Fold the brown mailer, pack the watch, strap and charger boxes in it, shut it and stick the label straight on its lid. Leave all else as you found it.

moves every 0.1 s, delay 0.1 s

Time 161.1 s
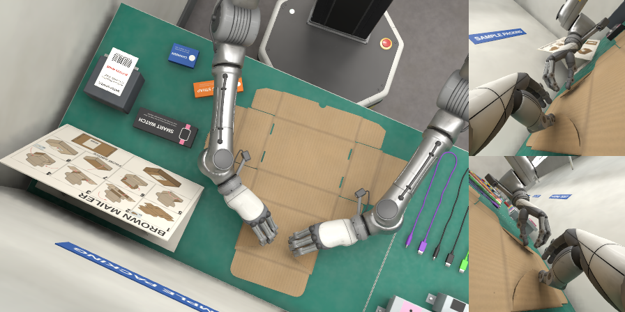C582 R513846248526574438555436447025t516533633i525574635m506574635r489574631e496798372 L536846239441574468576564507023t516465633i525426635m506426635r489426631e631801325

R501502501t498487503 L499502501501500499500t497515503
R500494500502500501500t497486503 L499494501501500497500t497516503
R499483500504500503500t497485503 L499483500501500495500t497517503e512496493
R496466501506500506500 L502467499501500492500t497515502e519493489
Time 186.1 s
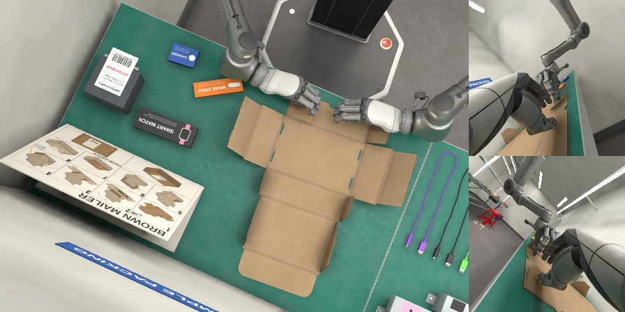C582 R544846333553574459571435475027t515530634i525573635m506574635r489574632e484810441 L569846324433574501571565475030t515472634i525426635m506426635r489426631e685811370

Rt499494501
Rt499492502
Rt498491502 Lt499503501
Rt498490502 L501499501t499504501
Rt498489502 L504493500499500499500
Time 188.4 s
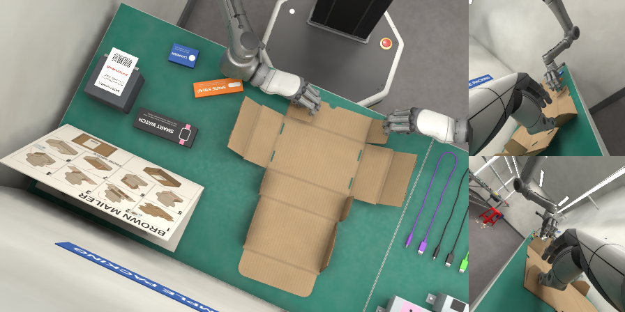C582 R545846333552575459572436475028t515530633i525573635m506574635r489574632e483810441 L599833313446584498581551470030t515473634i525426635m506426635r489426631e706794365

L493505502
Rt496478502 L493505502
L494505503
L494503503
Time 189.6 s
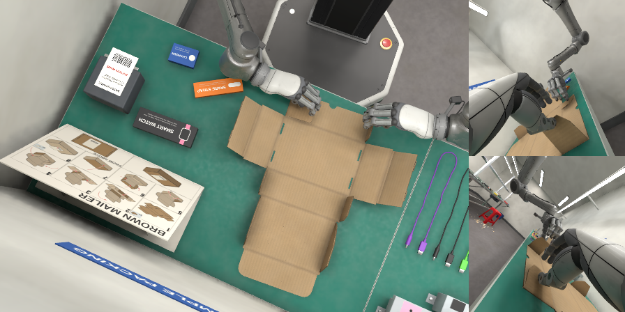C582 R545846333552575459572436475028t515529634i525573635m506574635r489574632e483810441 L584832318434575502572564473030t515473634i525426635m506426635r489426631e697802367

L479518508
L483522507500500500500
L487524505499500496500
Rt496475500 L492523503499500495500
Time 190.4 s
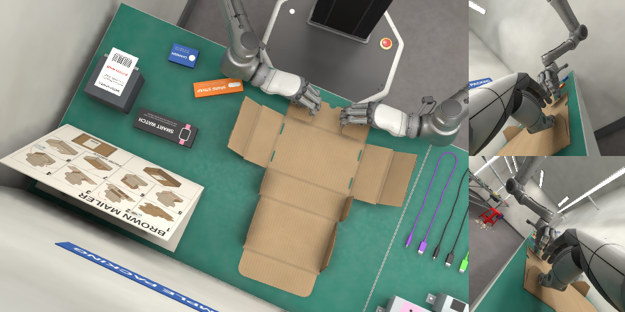C582 R545846333552575459572436475030t515528633i525573635m506574635r489574632e483810441 L573846322433574502571565473024t516467633i525426635m506426635r489426631e686809369

Lt498510502
Lt498512503
R499504501500500500500t496477501 L497502504t497514503
R501498501500501503500t496477502 L497494503500500497500t497515503
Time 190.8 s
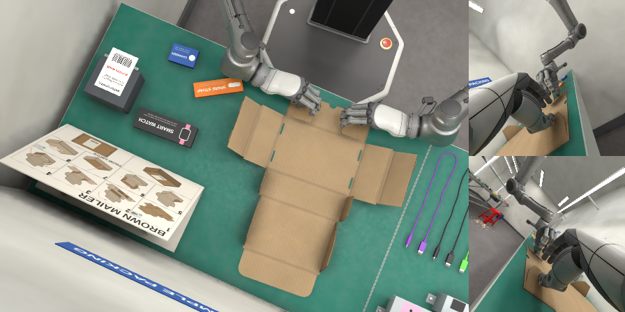C582 R545846333552575459572436475030t515528633i525573635m506574635r489574632e483810441 L574846322434575502572564473022t516465632i525426635m506426635r489426631e687809368

R503488501499503506500t496478502 L499483502499501494500t497516503
R505474501498505510500 L502466498499501489500t497514502
R508463502497506514500t500497500m500499500e504500509 L506454494499502485500t500501500i500501500m500501500e512484471
R504462504495506516500t500501498e510503510 L510457484499503483500t501490499i500502500
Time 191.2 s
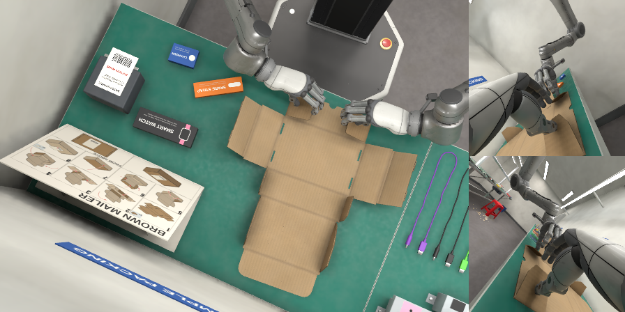C582 R546839332542579456578443472050t511507635i525573635m506574635r489574632e482809443 L574838321443582502579555471038t513481635i525426635m506426635r489426631e690807365

R497470506494506517500t501503498r500499500 L513468472501504482500t502483497i500504499m500502500r500501500
R490480506494506517500t501504499 L509481461504504482500t502480495i499507498m500503499
R486487507494505517500t501508500 L502490453505503483500t500499500i500501500m500499500
R485492508494505517500t502511500 L493499449506503484500t499506502i500497501m500499501
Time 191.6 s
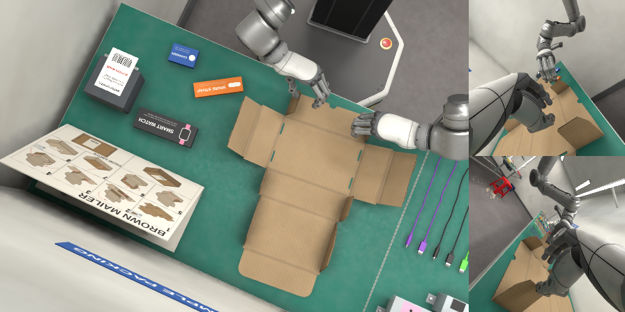C582 R543829334518584448587461468044t512513634i525573635m506573635r489573632e487811447 L579827309466594506588534468016t517462632i524432634m506429634r489427631e690798345

R486495508493504517500t502511500 L488503446506502485500m500499501
R488501505493503517500t501504500m500501500 L485505446506502485500
R491506503493502518500t500509499i500494499m500497500 L485506447506502485500
R493509501493502518500t500501500i500499500m500499500 L485507446506502485500t500501500
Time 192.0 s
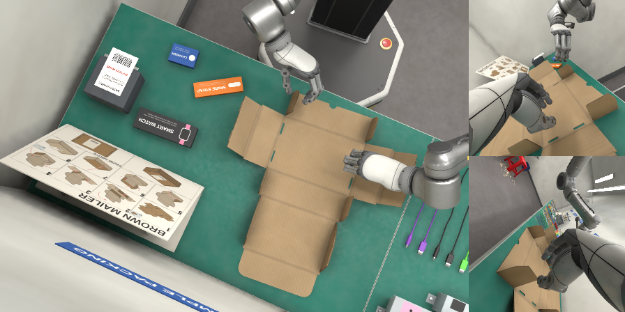C582 R537827336495580440592480467034t514523634i525573635m506573635r489573632e491812452 L574829287487598516593517467027t515471634i525428635m506427635r489427631e675790322

R494510501493502517500t500503500i500501500 L485506448506502485500
R495509501494501513500t500504500i500499500m500499500 L488504458504501488500
R497506502496501509500t501517496i499491498m500496499e513503506 L492503470502501491500
R499503502498501505500t500501500i500501500m500501500e510503503 L497502485
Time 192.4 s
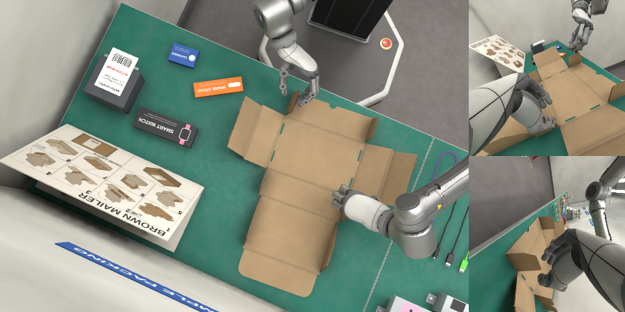C582 R533831335478572434594498466026t515529634i525570635m506571635r489573632e498814456 L569831268506597524594503465027t515471634i525428635m506427635r489427631e653779305

Rt499497501
Rm500503501
R500499501
hold
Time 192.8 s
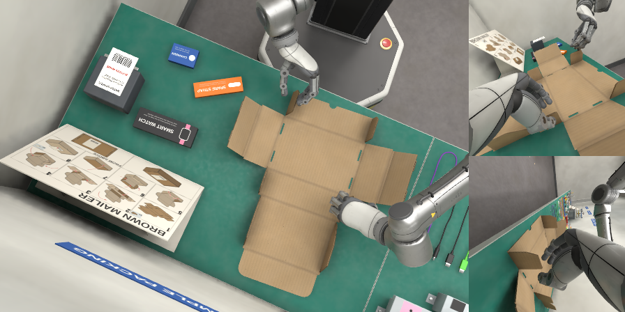C582 R533831336475571434594500465027t515529634i525572635m506573635r489573632e501814457 L569831265509597524594500465027t515471634i525428635m506427635r489427631e648777303

hold
R500500501
R499501501
hold
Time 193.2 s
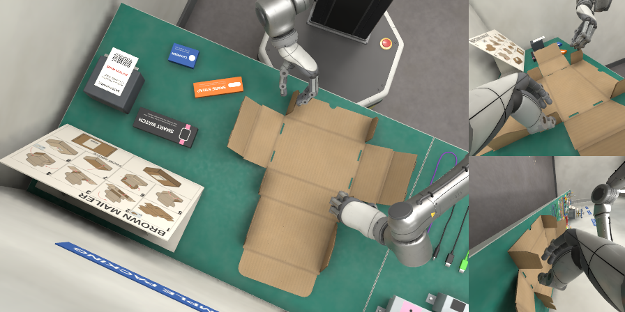C582 R533831336475571434594500465028t515529634i525572635m506573635r489573632e500814457 L569832265509597524594500465027t515471634i525428635m506427635r489427631e648777303

L500499501
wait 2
R506505500496500501500i500501500r500498500
R510512499492500503500t500507499i500498500m500498500r500495500 L500501501t500497500i500501500m500502500r500502500
R509523500488500504500t500501500i500500501r500498500 L501512502t501495500i500505500m500505500r500505500
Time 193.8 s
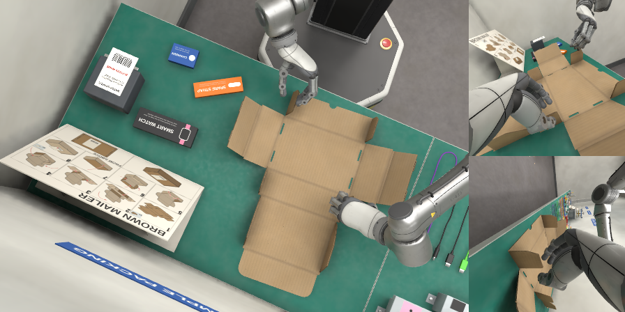C582 R533832335475570433594500465028t515529634i525573635m506573635r489573632e501814458 L569832265509597524594500465027t515471634i525428635m506427635r489427631e648777303

R504529501486500505500t501504500i500497500m500495500r500496500 L502523503t501491498i500504499m500502499r500506500
R501528503488500504500t500502501i500496500m500495500r500495500 L501526502500500499500t500499500i500501500m500501500r500501500
R500520503492500503500i500494500m500495500 L500520501t500498500i500502500m500503500r500502500
R500511502t501504500 L499511501t500499501i500503501r500503500
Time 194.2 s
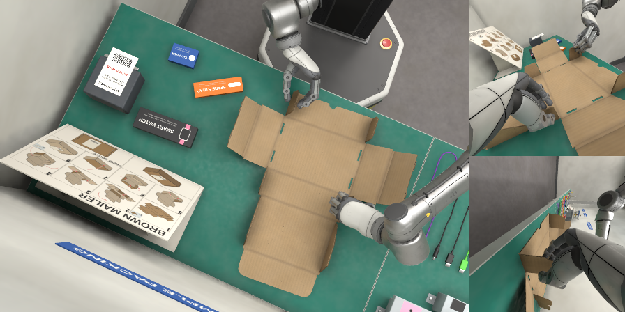C582 R536842335471556422594500465020t516533634i525570635m506568635r489568632e509813466 L569839265509597524594500465017t516465634i525432635m506430635r489432631e646779304

Ri500499499 Li500504500m500504500
Rt501511497i499495498m500496499 Lt501488497i499506498m500504499
Rt500502500i500497500m500497500r500499500 Lt500499500i500502500m500501500r500502500
Rt500502501i500498501m500495500r500495500 Lt500498500i500503500m500503500r500505500
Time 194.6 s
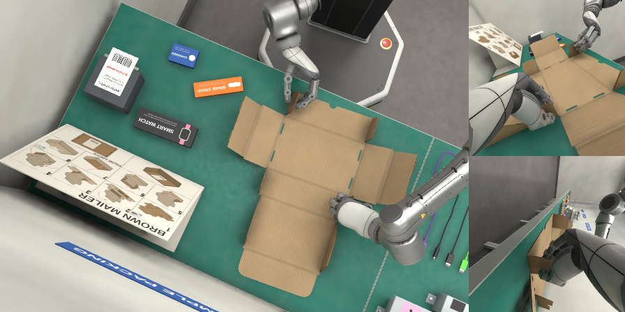C582 R536845335470553421594500465011t517538634i525565634m506565635r489565632e510813467 L569842265509597524594500465010t517462634i524436635m506435635r489435631e644780305

Rt500500501i501498501m500496500r500494500 Lt500500501i501502501m500504500r500505500
Rt500503500i500496500m500495500r500494500 Li500504500r500506500
Rt500501500i500495500m500495500r500494500 Lt501497500i500504500m500505500r500506500
Ri500495500m500496500r500500499 Lt501496500i500505500m500504500
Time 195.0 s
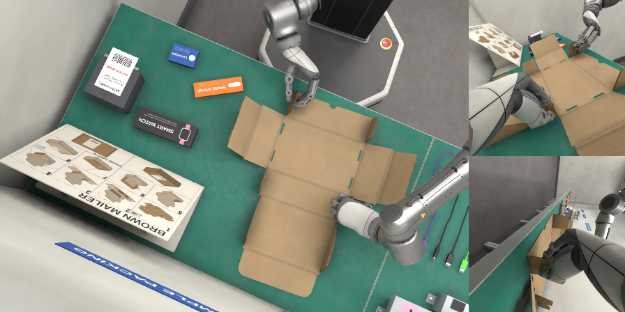C582 R536845335470553421594500465005t517539635i525562635m506559635r489560632e510813467 L569842265510597524594500465004t517459634i525439635m506439635r489440632e644780305

Ri500495500 Lt500501500i500505500m500504500r500501499
Rt501510497i499496498m500498499r500498499 Lt501493497i499503498m500501499r500503499
Rt503525490i498490495m500494496r500497499 Lt503477490i498510495m500505497r500504498
Rt505538481i496483491m499489494r500496498 Lt505463481i497517491m500508495r500505498
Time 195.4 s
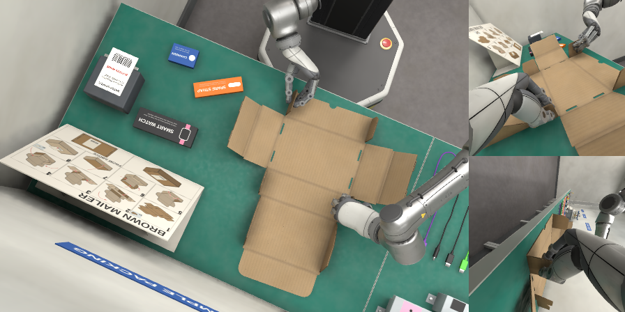C582 R536845335470553421594500465001t517539635i525556635m506557636r489559631e510813467 L569842265510597524594500465001t517460634i525444635m506443635r489443631e644780305

R500499500501500500500t505539479i496481490m499488493r500495498 L501499502499500501500t505461479i496520490m499510495r500507497
R496496499507500497500t505538479m499487493 L502498506493499503500t505463480
R492493496514500495500t505538479r500496499e477503476 L503498509485499505500t504464480i498521489
R492492493519500493500t505538480e473504465 L503498512481500506500t504464480m500510494
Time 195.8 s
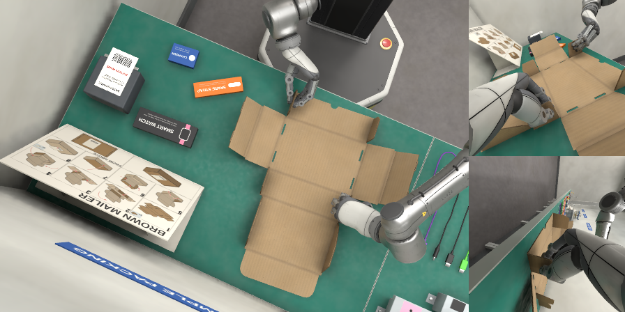C582 R535845335471556423594500465000t517543634i525555634m507556635r489557630e508813466 L569842266508597521594500465000t518456633i525443635m506443635r489443632e647781306

R495492491520500493500t505538479i495480489r500497499e474504459 L503499514480500507500t504464480r500508496
R496493490520500493500t505538479e475503456 L503500514481500507500t504464480
R497494490520500493500t505538479e477501454 L503501514481500508500t504464480
R496494489520500493500t505538479i495481490e478499452 L503502514481500507500t504464480
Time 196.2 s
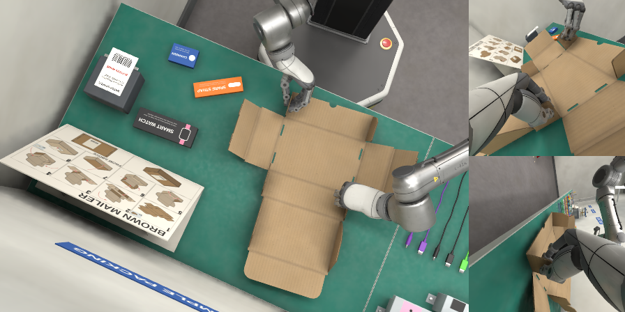C582 R533843332478577440594500465000t517542634i525555634m509555634r489556630e498815451 L570842269499600494594499465000t518456633i523443635m506443635r488443632e662788314

R496495488520500493500t505538479 L503503515480500507500t504465480
R496496487521500492500t505538479 L503505514480500507500t504465480
R496497486521501492500t505538479 L503506514480500508500t503465481
R495499486521501493500t505538479 L502507513481500507500t503465481e513523539
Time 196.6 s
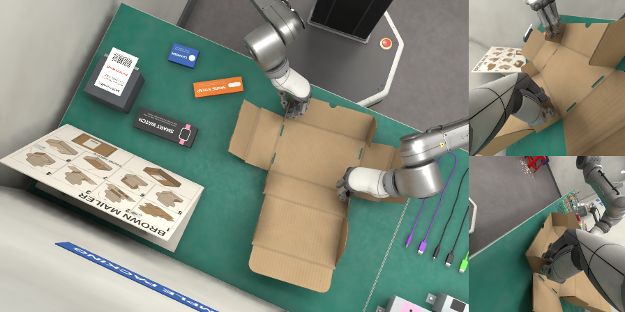C582 R531841329486592463594500466000t517542634i525555634m509555634r489556630e489813434 L571842273489594467594499466000t518455633i523442635m507443635r488444632e672794325

R495500487519501493500t505538479 L502508513481500507500t503465481e510523541
R495502486512500495500t505538479r500496498 L502508513481500507500t503465481e508523542
R495503486505500498500t505538479 L503509513480500507500t503465481e507522544
R495506486t505538479 L502511512480500507500t503465481e503521546
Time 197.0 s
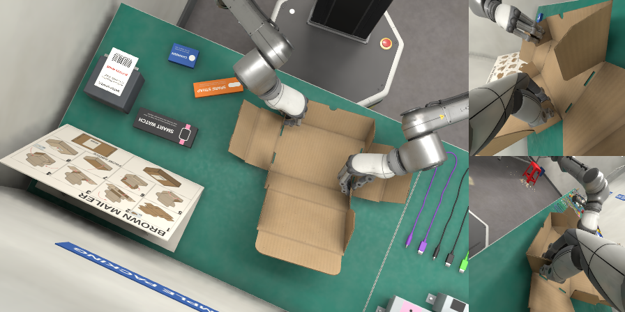C582 R530841325495599485594500466000t517542634i525555634m509555634r489556631e484810418 L571843277480580444594500466000t518455633i523442635m507443635r488443632e678803340

R495508486t505538479 L503511511481500506500t503465481e501518544
R495510486t505538480m497487493 L502512510488500504500t503465481e500513533
R494512487t505538479 L502513509t502465481e500507519
R495512490t505538480m496486492 L501514508t502465481r501506497e500504511
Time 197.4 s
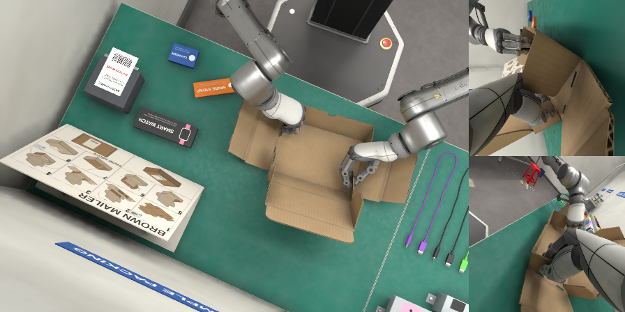C582 R528842320495599487594500466000t517543634i525555634m510556635r489557631e483809413 L572845280473562426594500466000t518456633i523442635m507443634r488444631e679810356

R496511493t505537480 L502515508t502465481e500503508
R497509496t505537480i495482491 L502516506t502465481r500504498e500502506
R498507497t505538480m501488493 L501515505t502465481e499501504
Rt505538480 L501514504t505464480m499509496e499501503
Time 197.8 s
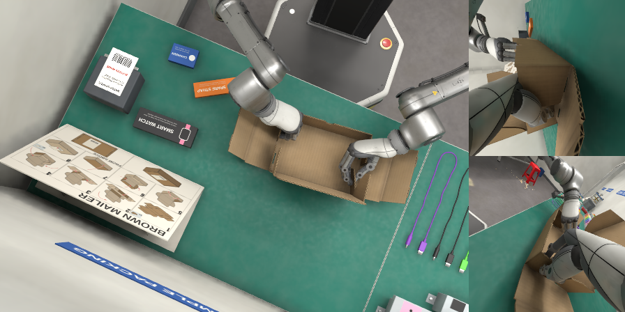C582 R527844317495599488594500466000t517543634i525555634m503556635r489556630e484809411 L573848282473561425594500466000t518455633i523442635m506444633r489445630e679811360

Rt505538479 Lt505464480
Rt504538480 Lt505464480
Rt504538480 Lt505464480
Rt504538480m501487493 Lt505464480
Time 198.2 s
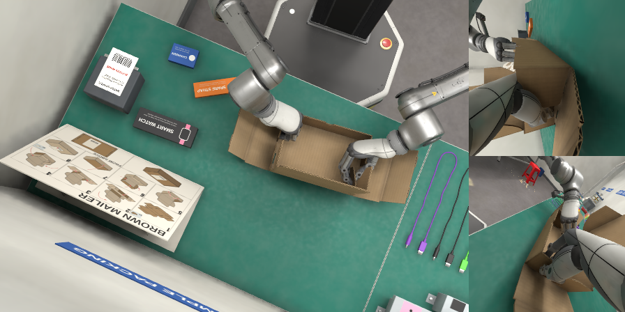C582 R527844317495599488594500466000t517543634i526555634m504556635r489556630e484809411 L573849282474563427594500466000t518455633i523441635m506444633r488446630e679810359

Rt502524490i496489495m501492496r500497499 L501511503497500501500t505464480
R499502500499499500500t500504498i499498499m500499499r500499500 L502511502496498502500t505464480
R499499501499498500500t500499500i500501500m500501500r500501500 L503511502495496502500t505465480
R500496500499497500500 L503511502t504465480
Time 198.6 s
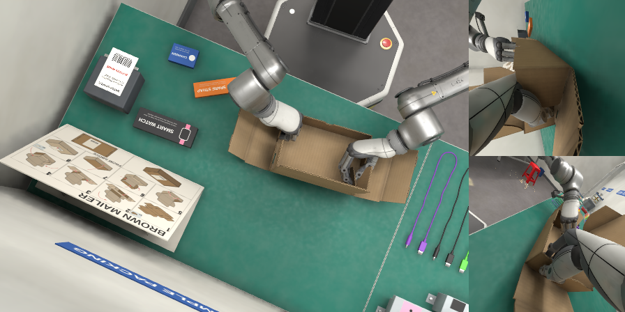C582 R527844317496599487594500466000t517542634i526556634m505556635r489557631e484809411 L573849282474562426594500467000t518455633i523441635m506443634r488446630e678811360

R500493501499497500500m500501500r500502500 Lt504465480
R501490501t500500499i500500499m500501500r500502500 Lt504465480
R501484502t500497499i501503499m499504499r500504500 Lt504465480
R501475503t499493500i501509500m500509500r500509500 Lt504465480
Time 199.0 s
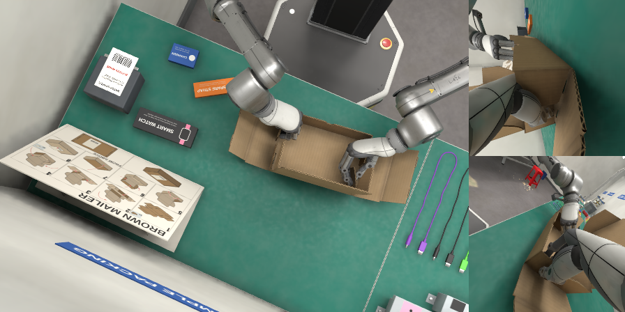C582 R527842317496599486595500469002t517540634i526558635m504558635r489558631e482808410 L573849282476562425595499469000t518454633i523441635m506443634r488445630e677812363

R502467503t499497500i499505501m501505500r500504500e496496492 Lt504465480
R504464502499500501500t499496500i498506501m501506500r500505501e497497490 Lt504465480
R509465498496501501500t499497501i498504501m502504500r500504501e500498490 Lt504465480
R515468492491503502500t499494500i499507500m501507500r500508500e506501492 Lt504465480
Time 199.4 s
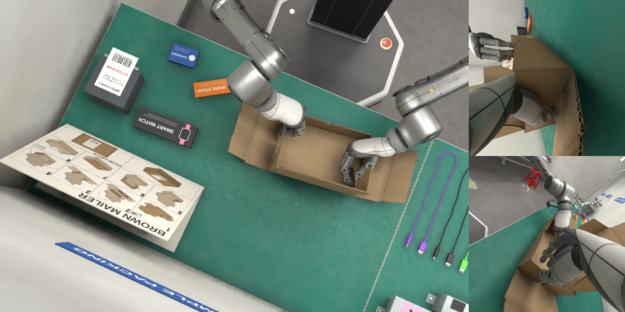C582 R528830318496599485595500469014t516535634i526565635m505565635r488565631e480807408 L573849282476562425595499469000t518455633i523441635m506443634r488445630e677813363

R520471486486504502500t500497500i500503500m501503500r500504500e513505492 Lt504465480
R524475481483504503500t499496500i500505500m500505500r500505500e518508492 Lt504465480
R522479475483503503500t500498500i500502500m500502500r500502500e520508489 Lt504465480
R516485467484503503500t499495500i500506500m500505500r500505500 Lt504465480
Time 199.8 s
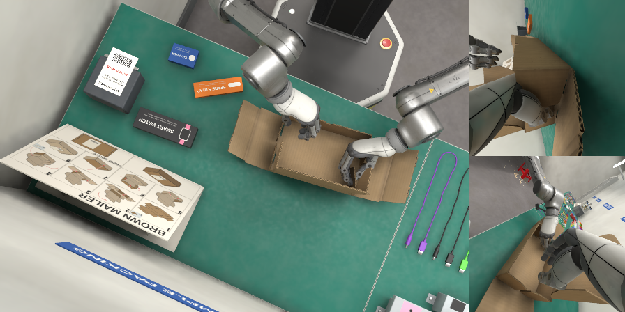C582 R535818312491595469594497465024t515530634i525570635m506571635r488571631e485808404 L573849282476562425595499469000t518455633i523441635m506443634r488445630e677813363

R508492458487502503500t499493500i500507500m500506500r500506500 Lt504465480
R500498451489501503500t499495500 Lt504465480
R494502448491501503500r500503500 Lt504465480
R493503449492500503500 Lt504465480
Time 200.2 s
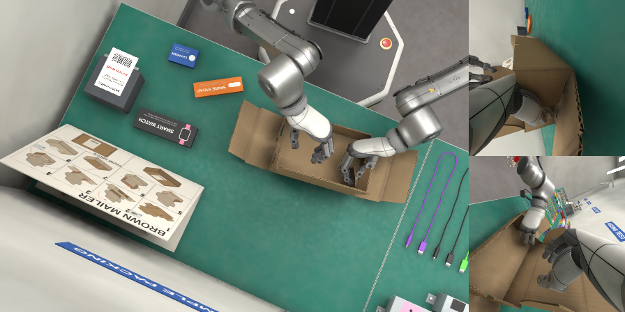C582 R538813295486587453593495463038t514524634i525578635m506577635r488578631e490808396 L573849282476562425595499469000t518455633i523441635m506443634r488445630e677813363

R493503456494500502500e506491476 Lt504465480
R494502470496500501500 L503512502t504465480
R497500490497501500500r500502500 Lt504465480
R500497515498500498500 Lt504465480
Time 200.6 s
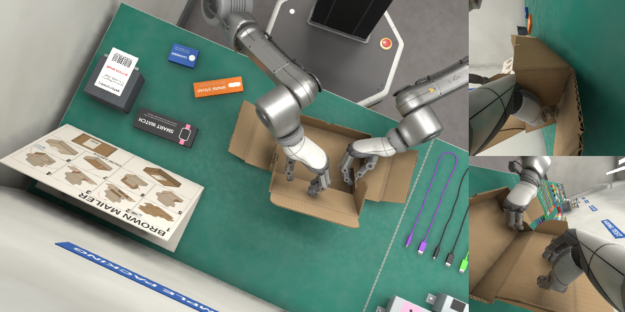C582 R535814277483583446593495463039t514523634i525579635m506578635r489578631e492804386 L573849282476561424595500469000t518455633i523441635m505443634r488444631e677813363

R504495536498500497500r500502501 Lt504465480
R506493550498500497500 Lt504465480
R506492554499500497500e499516543 Lt504465480
R502492554499500496500r500499500 Lt504465480
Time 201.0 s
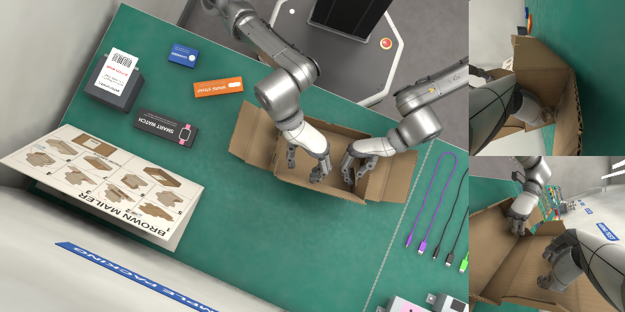C582 R536812288486581443593491463039t514523634i525579635m506578635r489580632e491808396 L573849282476562425595499470000t518454633i523441635m505443634r488445630e677813363

R492494548499500496500t500499500m500501500r500500499 Lt504465480
R476499539500501497500 Lt504465480
R462502529500501497500t500498500i500501500m500502500r500501500 Lt504465480
R452504524500501497500t500499500e468487542 Lt504465480
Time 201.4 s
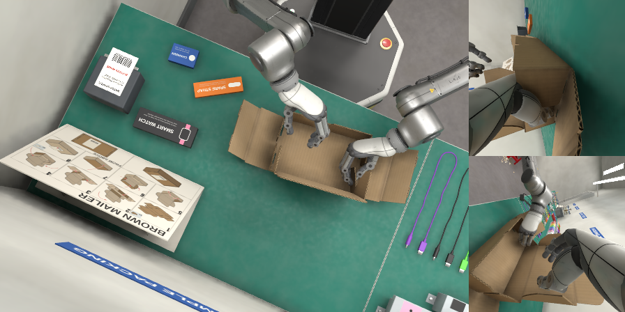C582 R534810308489580442592485463040t514523634i525579635m506579635r489580631e487812415 L573849282476562425595499469000t518455633i523441635m505443634r488445630e677813363

R447504521499500497500t500498500i500502500m500502500r500501500e467483542 Lt504465480
R446505520499500497500r500501500e468480541 Lt504465480
R447508517499501496500t499497500i500503500m500503500r500503500 Lt504465480
R448513514498502493500 Lt504465480
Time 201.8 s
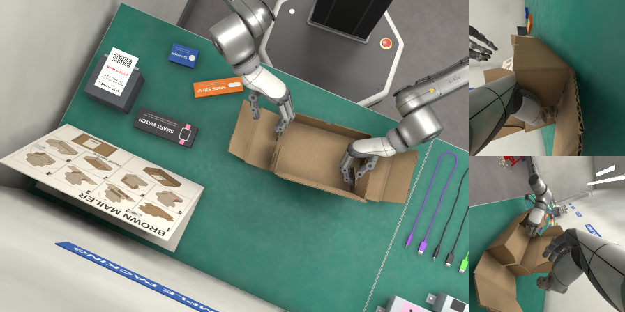C582 R513811317493580440591481463044t514521634i525581635m506581635r489581631e474805432 L573849282476562425595499469000t518455633i523441635m505443634r488445630e677813363

R449520509496503490500t500497500i500502500m500502500r500503500 Lt504465480
R452526505495504488500t499496500i500504500m500503500r500504500e491486529 Lt504465480
R457532502495505489500t500498500i500502500r500502500e499495519 Lt504465480
R466538500496505492500t500498500i500503500m500503500r500502500e505502509 Lt504465480
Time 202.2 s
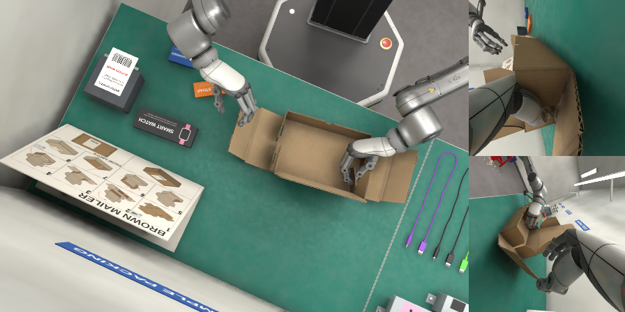C582 R492819321501577436586467461050t513517634i525584635m506584635r489585631e466797447 L573849282476562425595499469000t518455633i523441635m505443634r488445630e677812363

R476539500498504496500t500499500r500501500e507506502 Lt504465480
R486531499e507507498 Lt504465480
R493519499t500499500 Lt504465480
R498508500 Lt504465480
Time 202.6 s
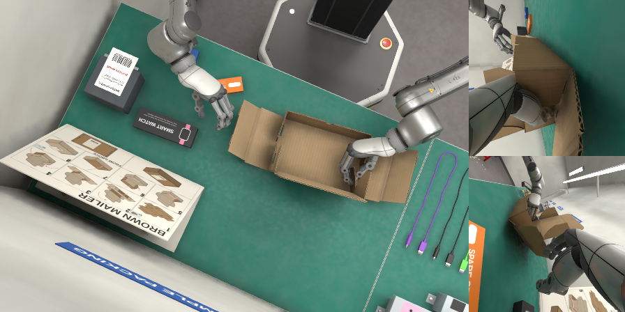C582 R481834321504574433581458458055t513516634i525586635m506587635r489587631e469798449 L573849282476562425595499469000t518455633i523441635m505443634r488445630e677813363

Lt504465480
Lt504465480
R502499500500501500500 Lt504465480
Lt504465480
